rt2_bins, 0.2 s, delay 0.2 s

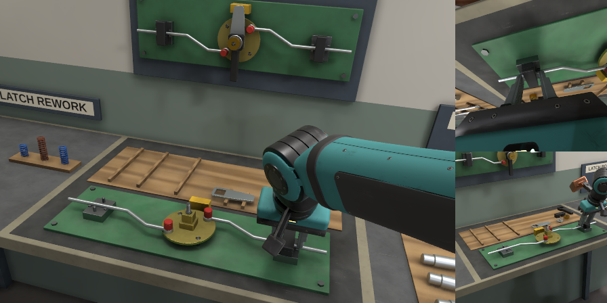R 380 179 45, 42 -1 -91, 2 100 0, 32. Camera -165 187 480, 87 18 -45, 23 -97 5

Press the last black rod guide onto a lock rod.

0 128 128 128 128 127 128 180
